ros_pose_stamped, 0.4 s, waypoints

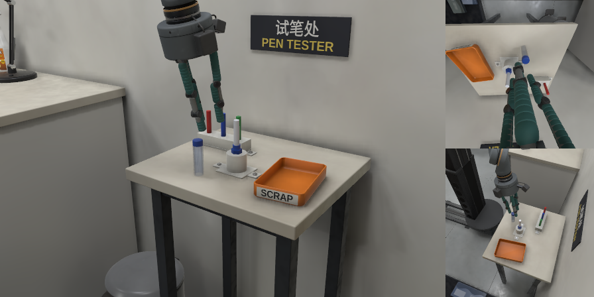R 510 -358 124, 23 -5 -97, -64 74 -19, 36. Camera -110 -878 362, 74 57 -35, 61 -79 -2
pose: {position: {x: 0.5100, y: -0.3578, z: 0.1235}, orientation: {x: -0.353, y: 0.928, z: -0.063, w: 0.098}}
gripper: {position: 0.0361}

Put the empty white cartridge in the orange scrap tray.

pose: {position: {x: 0.5264, y: -0.3842, z: 0.1292}, orientation: {x: -0.179, y: 0.942, z: -0.108, w: 0.262}}
